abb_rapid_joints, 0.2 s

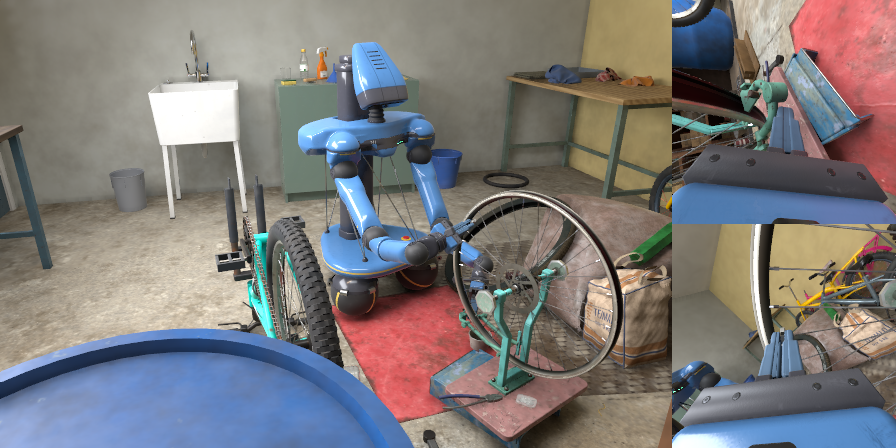R joints 15 55 56 105 -95 148, 701 -160 618, 7 97 21, 82 6 -57, 5. L joints -16 34 57 47 -54 29, 701 -97 239, 42 -73 -54, -27 47 -84, 0. Torso joints 10. Base. Camera 1731 -1415 1270, -76 53 -38, 58 81 -2
T_ROB_R: MoveAbsJ [15.0,54.6,55.6,105.3,-95.5,148.1], vmax, fine, tool0;
T_ROB_R: g_MoveTo 5.2;
T_ROB_L: MoveAbsJ [-15.9,33.9,56.5,46.9,-53.6,29.5], vmax, fine, tool0;
T_ROB_L: g_MoveTo 0.0;
Set_torso [9.7];
Set_base [0.0,0.0,0.0];

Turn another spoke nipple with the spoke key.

T_ROB_R: MoveAbsJ [14.1,46.1,65.1,111.4,-85.0,149.2], vmax, fine, tool0;
T_ROB_R: g_MoveTo 0.0;
T_ROB_L: MoveAbsJ [-15.9,33.9,56.6,47.0,-53.5,29.4], vmax, fine, tool0;
Set_base [0.0,0.1,0.0];
